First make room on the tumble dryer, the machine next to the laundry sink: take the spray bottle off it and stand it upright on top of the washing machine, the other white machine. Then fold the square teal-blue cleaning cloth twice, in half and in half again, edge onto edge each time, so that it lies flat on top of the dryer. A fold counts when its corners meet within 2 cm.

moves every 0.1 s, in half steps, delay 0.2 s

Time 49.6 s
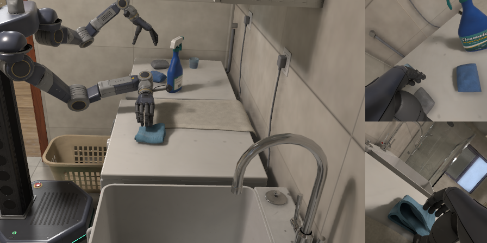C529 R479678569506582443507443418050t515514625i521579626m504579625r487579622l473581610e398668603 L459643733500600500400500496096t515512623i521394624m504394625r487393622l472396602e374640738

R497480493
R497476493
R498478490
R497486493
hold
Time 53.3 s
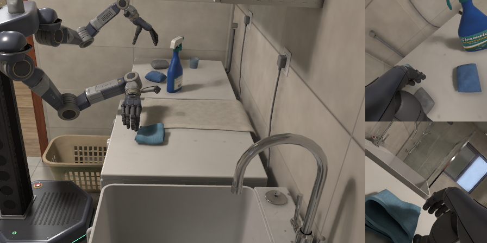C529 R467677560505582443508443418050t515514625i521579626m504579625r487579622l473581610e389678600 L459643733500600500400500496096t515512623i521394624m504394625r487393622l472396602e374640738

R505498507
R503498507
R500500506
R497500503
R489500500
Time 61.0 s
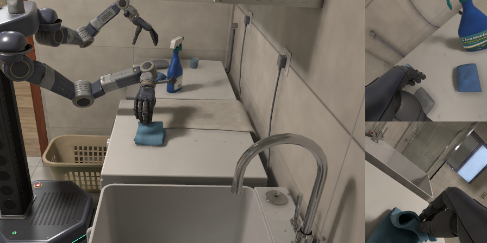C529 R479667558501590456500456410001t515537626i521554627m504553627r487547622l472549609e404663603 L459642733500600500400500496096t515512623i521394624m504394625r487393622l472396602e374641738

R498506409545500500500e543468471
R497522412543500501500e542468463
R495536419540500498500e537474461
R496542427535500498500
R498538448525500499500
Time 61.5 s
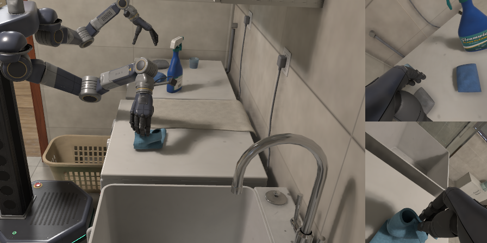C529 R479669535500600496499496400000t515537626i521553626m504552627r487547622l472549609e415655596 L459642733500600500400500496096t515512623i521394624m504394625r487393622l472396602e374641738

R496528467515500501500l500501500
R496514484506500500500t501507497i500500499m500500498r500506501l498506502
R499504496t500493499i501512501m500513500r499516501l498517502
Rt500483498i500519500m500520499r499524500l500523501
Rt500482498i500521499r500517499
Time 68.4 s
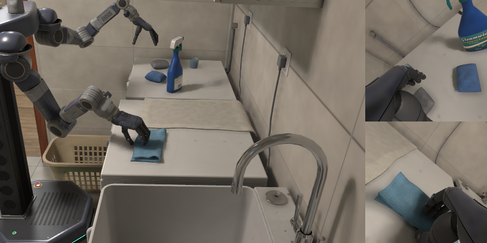C529 R470682544524597500597476499034t515522625i521571626m504571625r487572621l473574610e388687578 L459642733500600500400500496096t515512623i521394624m504394625r487393622l472396602e374641738

R507500497500500513500
R507500497500500517500
R506498498501500519500
R506498498501500519500t500503500i500497500m500497500r500496500l500497500
R506498498501500515500t501506499i500496499m500499500r500493500l500494500
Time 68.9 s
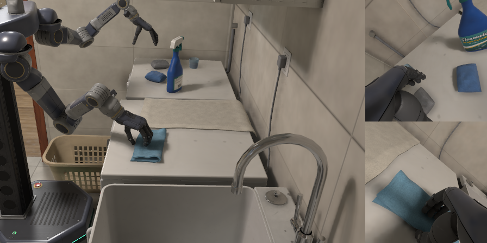C529 R472682544514599500599486499034t515522625i521571626m504571625r487572621l473574610e393684580 L459643733500600500400500496096t515512623i521394624m504394625r487393622l472396602e374641738

R504498499501500508500t501512497i500494498m500497499l500494500
R504498499500500504500t501516496i500492498m500496499r500495500l500495500
R504500499t501512497
R504500499
R504498499t500503500i500497500m500498500r500498500l500497500
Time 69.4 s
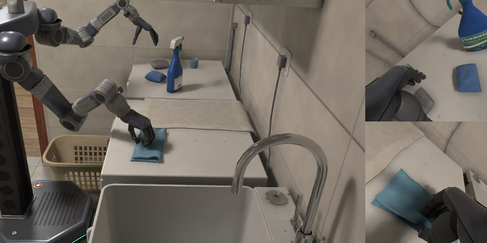C529 R474682544504600500600496499014t516536622i521564624m504567624r487565621l472567610e400679579 L459642733500600500400500496096t515512623i521394624m504394625r487393622l472396602e374641738

R504498499t500503500i500497500m500498500r500497500
R504500499i500497500m500498500l500497500
R506500498t500503499i500497500m500497500r500497500l500497500
R506498498t500504499i500497500m500497500r500497500l500497500
R504498499i500497499
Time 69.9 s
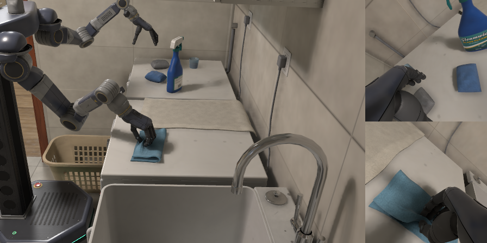C529 R475682544504600500600496499006t516541621i521560624m504563624r487561621l472563610e401679579 L459642733500600500400500496096t515512623i521394624m504394625r487393622l472396602e374641738

R504500499t500504499i500496499m500498500r500498500l500498500
Rt500505499m500498500r500498500l500498500
R497498499501500497500
R495492498500500489500i500495499m500498500r500498500l500498500
R495484498499500479500t500506498r500498500
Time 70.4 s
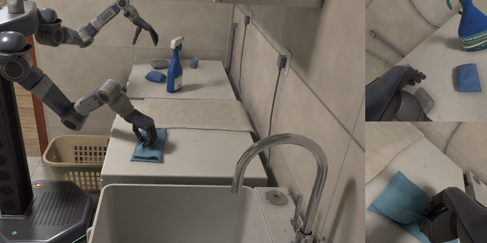C529 R476681544504600500600496499003t516542622i521559624m504560624r487558621l472560610e402678579 L459642733500600500400500496096t515512623i521394624m504394625r487393622l472396602e374641738

R495476498499500468500i499494498
R493472498501500461500i499494498m500498499r500498500l500499500
R493476498500500466500t500506498
R493482498501500474500i500493498
R497490497501500485500
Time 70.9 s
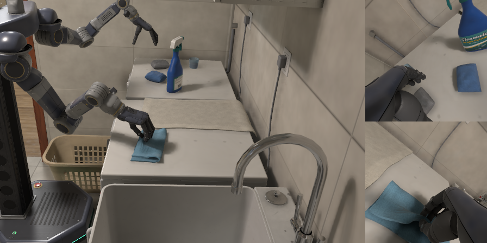C529 R476676544530596500596470499001t516542622i521559625m504559624r487556622l472558610e394683579 L459642733500600500400500496096t515512623i521394624m504394625r487393622l472396602e374641738

hold
Rt500506498l500499500
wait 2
Rm500498500
R493498503500502496500
R484498508500506489500
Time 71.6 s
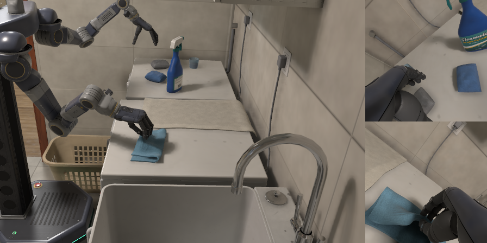C529 R476674544538592500592462499001t516543622i521559625m504558624r487555621l472557610e389686579 L459643733500600500400500496096t515512623i521394624m504394625r487393622l472396602e374641738

R476504509498508484500t500507498r500499500
R469510509499508479500i499492498
R470516507499506481500m501498499
R475524503499502485500r500499500l500499500
R485526499499500492500t501507497i500491497m500497499
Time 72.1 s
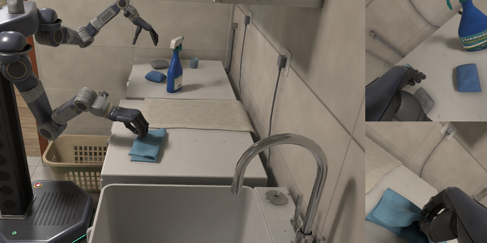C529 R472675546548587497587451495001t516543622i521560625m504558625r487554622l472556610e374692577 L459643733500600500400500496096t515512623i521394624m504394625r487393622l472396602e374641738

R493520498m500497499
R497512499
R497506499
R497502499
hold
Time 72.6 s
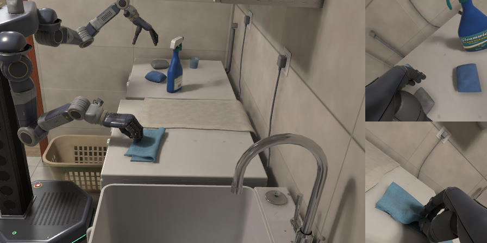C529 R469680546554584496584445494001t516543622i521559626m504557625r487553622l472556610e360695571 L459642733500600500400500496096t515512623i521394624m504394625r487393622l472396602e374641738

hold
R505492496501498504500
R512484493500494506500e563490536
R517476489501490508500e587482540
R518472491501486508500e590476529
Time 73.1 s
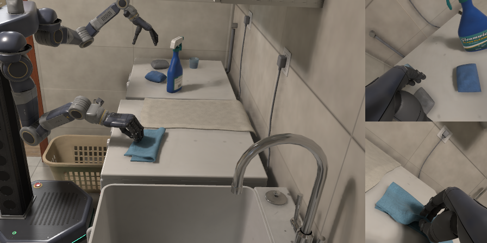C529 R470679546553585497585447495001t516542622i521559626m504557625r487553622l472555610e362694572 L458642733500600500400500496096t515512623i521394624m504394625r487393622l472396602e374641738

R504484492501490502500
R487504494502498493500
R480516497500502489500
R483520500501500491500
R489520500500500496500
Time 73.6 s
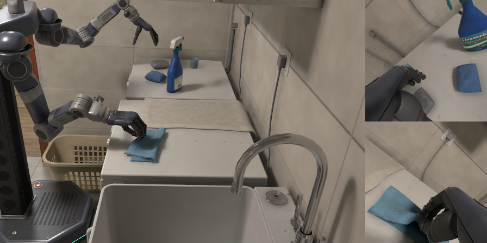C529 R471677544552585501585448500001t516542622i521559626m504557625r487553622l472555610e373692577 L459643733500600500400500496096t515512623i521394624m504394625r487393622l472396602e374641738

R494516500
R496508500
R497502499
hold
hold
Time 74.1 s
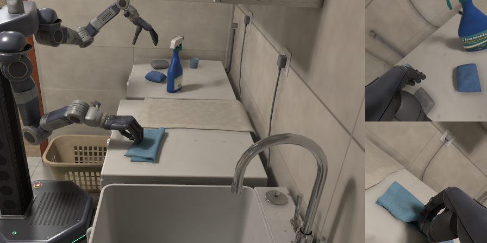C529 R469680545555584500584445500001t516542622i521559626m504557625r487553622l472555610e363694573 L459643733500600500400500496096t515512623i521394624m504394625r487393622l472396602e374641738

R509488497500498504500
R520476497500498511500
R535470498501496515500
R546470498500496517500
R543474495499496515500
R533482496500498511500
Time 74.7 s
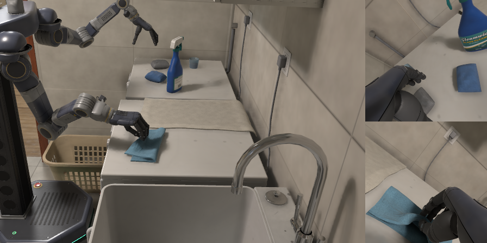C529 R475676545547588502588453502001t516542622i521559626m504557625r487553622l472555610e378691578 L459643733500600500400500496096t515512623i521394624m504394625r487393622l472396602e374641738

R516490498500500506500
hold
hold
hold
hold
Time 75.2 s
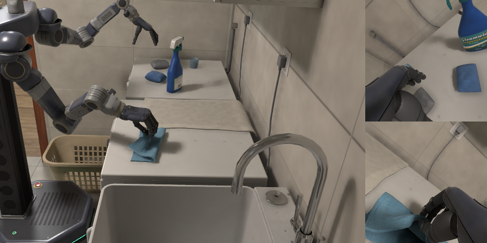C529 R481673545540592502592460503001t516542622i521559625m504557624r487553622l472555610e393684580 L459642733500600500400500496096t515512623i521394624m504394625r487393622l472396602e374641738

R512488498500500504500
R526476497499502513500
R542462497499504522500
R552456498499504526500
R561466497499504526500e581422493
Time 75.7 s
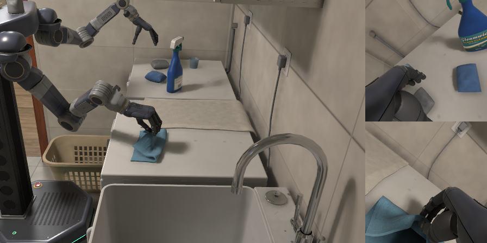C529 R485669544534594501594466503001t516542622i521558625m504557624r487553622l472555610e398680580 L459642733500600500400500496096t515512623i521394624m504394625r487393622l472396602e374641738

R563482496499504526500
R556492496499502522500
R542498497499502515500t500509497
R510506498500502496500
R477512500500502477500
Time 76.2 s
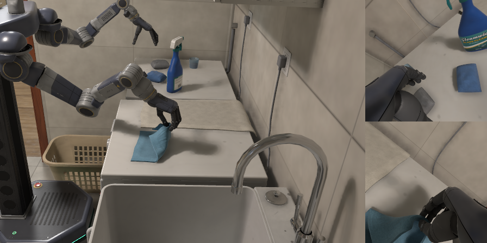C529 R501664544510599500599490500001t516541622i521558625m504556624r487553622l472555610e418661577 L459643733500600500400500496096t515512623i521394624m504394625r487393622l472396602e373641738

R449520502499502462500
R434526501500502453500l501499500
R427532499499502451500r500499500
R427534499499502458500
R435534497501500468500
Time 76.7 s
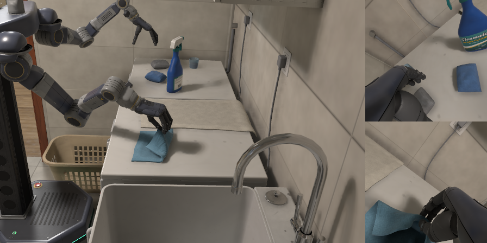C529 R492668545539592499592461498000t516542622i521559625m504557624r487553622l472555610e405675581 L458642733500600500400500496096t515512623i521394624m504394625r487393622l472396602e373641738

R444534498501500478500
R456532497500500489500
R467528497500500496500
R478524498
R485518499
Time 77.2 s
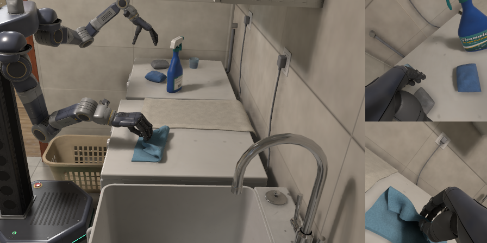C529 R477677544559581498581441498000t516543622i521559626m504557625r487552622l473555610e372692576 L458642733500600500400500496096t515512623i521394624m504394625r487393622l472396602e374641738

hold
hold
R497500499
hold
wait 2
R507488497500500504500
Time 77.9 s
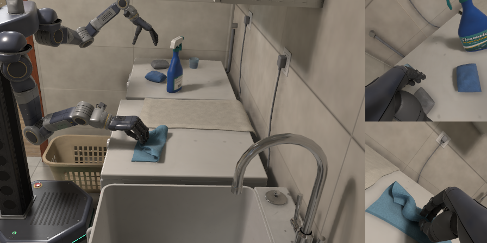C529 R475680544559581498581441498000t516543622i521559626m504557625r487553622l473555610e365694573 L459643733500600500400500496096t515512623i521394624m504394625r487393622l472396602e374641738

R518472497500500511500e573482535
R531452497501500519500
R542438497501500525500
R549432494502500529500
R555434494502500533500
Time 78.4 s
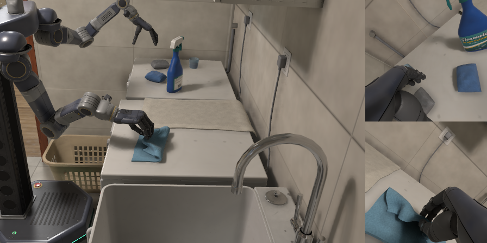C529 R480673544550587499587450498000t516542622i521559626m504557625r487552622l473554610e380690579 L459642733500600500400500496096t515512623i521394624m504394625r487393622l472396602e374641738

R562442494501502536500
R565456497501502536500
R568478498501500536500
R567498496502500533500m500498499
R552508496501500525500
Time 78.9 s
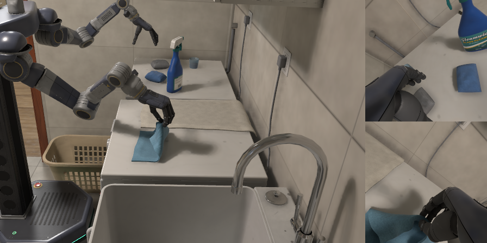C529 R496659544518598500598482497001t516542623i521558625m504557624r487552622l473554610e414665580 L459642733500600500400500496096t515512623i521394624m504394625r487393622l472396602e373641738

R533510498499500515500
R515506501500500506500
hold
hold
hold
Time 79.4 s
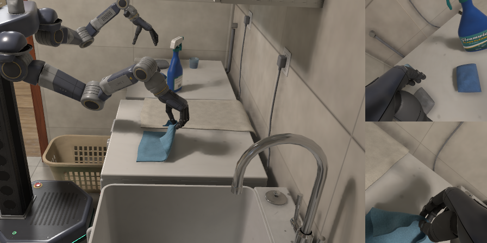C529 R506661544500600500600500497001t516542623i521558625m504556624r487552622l473554610e424651574 L459642733500600500400500496096t515512623i521394624m504394625r487393622l472396602e373641738

R499500498
hold
hold
hold
hold
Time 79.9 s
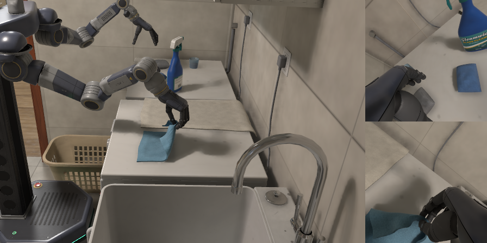C529 R506661544500600500600500497001t516542623i521558625m504556624r487552622l473554610e424651574 L459642733500600500400500496096t515512623i521394624m504394625r487393622l472396602e373641738

hold
hold
hold
hold
hold
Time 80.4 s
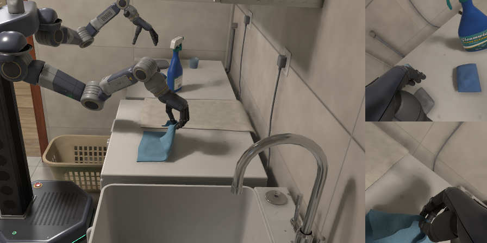C529 R506661544500600500600500497001t516542623i521558625m504556624r487552622l473554610e424651574 L459642733500600500400500496096t515512623i521394624m504394625r487393622l472396602e373641738

hold
hold
hold
R499502498
R514514497501500502500
R530530495502500506500
